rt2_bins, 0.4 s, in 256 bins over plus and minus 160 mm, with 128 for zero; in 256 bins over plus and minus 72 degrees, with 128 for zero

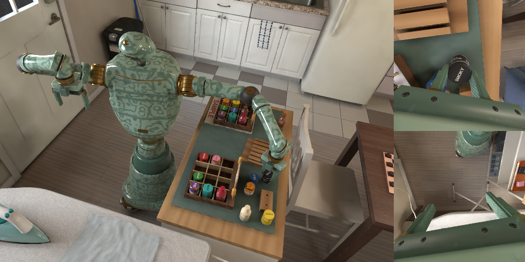R 331 -245 337, 0 0 -100, 0 100 0, 110. L 372 683 69, 0 0 -100, 58 82 0, 44. Base. Camera 1227 354 1149, -71 -3 -70, -11 99 6

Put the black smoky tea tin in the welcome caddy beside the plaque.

0 128 128 128 128 128 128 0 128 127 145 128 128 127 161 128 128 128
